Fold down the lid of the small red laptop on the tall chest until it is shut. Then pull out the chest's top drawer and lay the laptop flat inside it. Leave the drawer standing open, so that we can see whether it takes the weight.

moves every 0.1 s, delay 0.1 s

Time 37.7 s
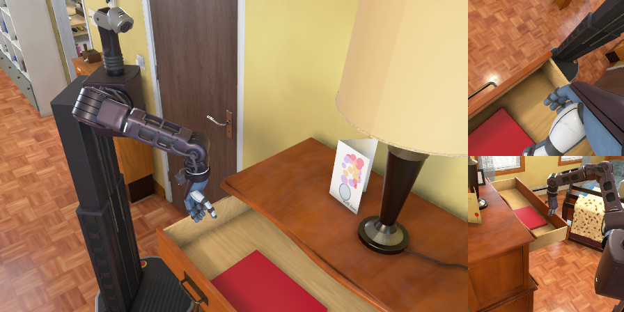C534 R480679447547577458441563550066t513500604i518578605m503579605r489579602l477578591e415609468

hold
hold
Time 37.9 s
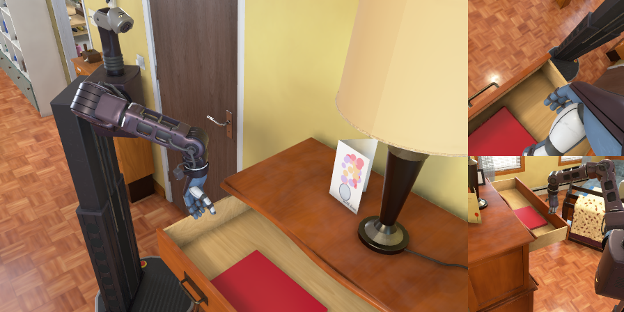C534 R479677446547577457442564550066t513500604i518578605m503579605r489579602l477578591e414607469

hold
hold
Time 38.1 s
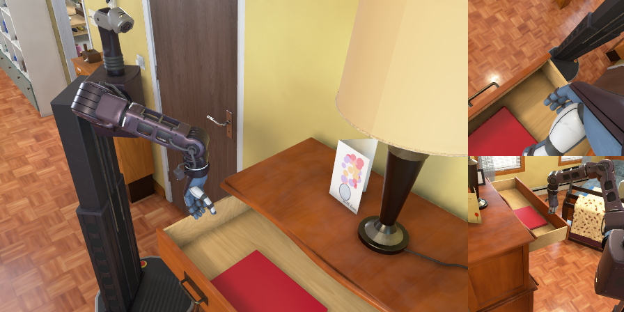C534 R480677446547577457441564550066t513500604i518578605m503579605r489579602l477578591e414607469

hold
hold
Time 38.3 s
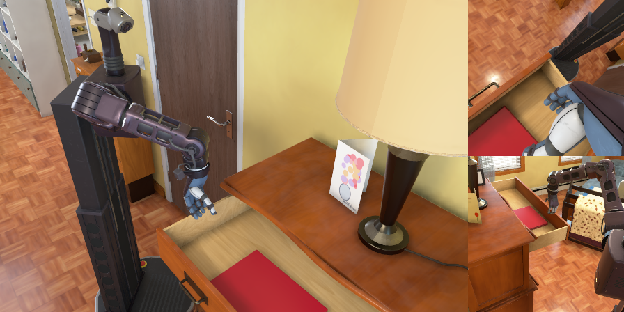C534 R480677446547577457442564550066t513500604i518578605m503579605r489579602l477578591e414607469

hold
hold
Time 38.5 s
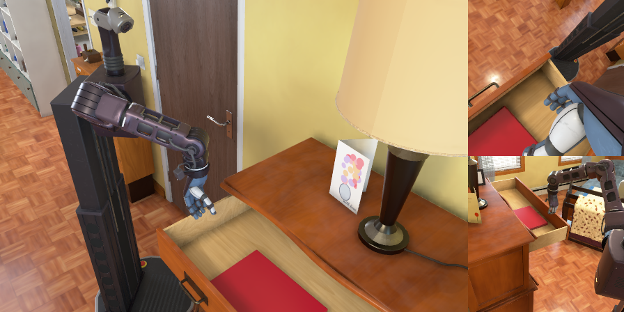C534 R480677446547577457442564550066t513500604i518578605m503579605r489579602l477578591e414607469

hold
hold
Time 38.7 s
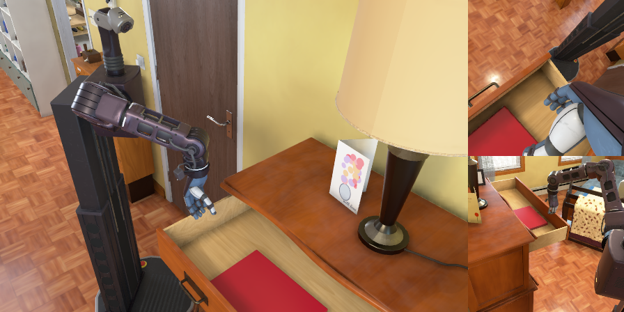C534 R480677446547577457442564550066t513500604i518578605m503579605r489579602l477578591e414607469

hold
hold
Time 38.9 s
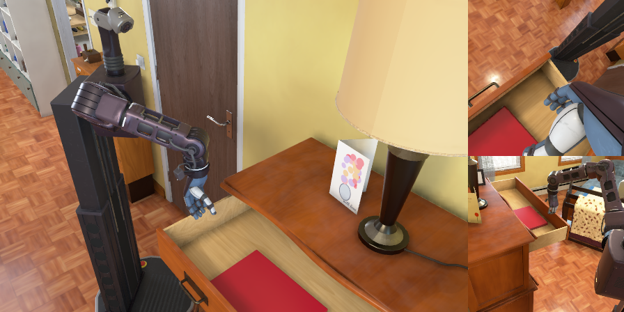C534 R480677446547577457442564550066t513500604i518578605m503579605r489579602l477578591e414607469

done
